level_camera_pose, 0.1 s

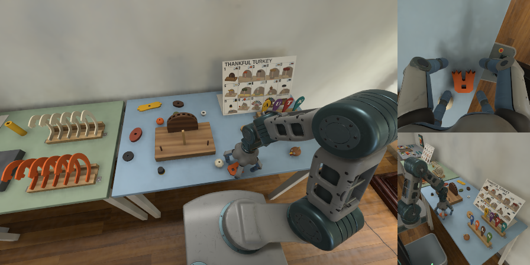R 195 707 324, 0 100 0, -39 0 -92, 97, tips 0 -58 158, 58 0 158, 0 58 158, -57 0 157. Base. Head -7 54. Camera 742, 0 81 59, 100 0 0
R549677331500600500461500408097t500500500i500500500m500500500r500500500 B500500500 E500500

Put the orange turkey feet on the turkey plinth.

R549680331500600500462500408097t500500499i500500499m500500499
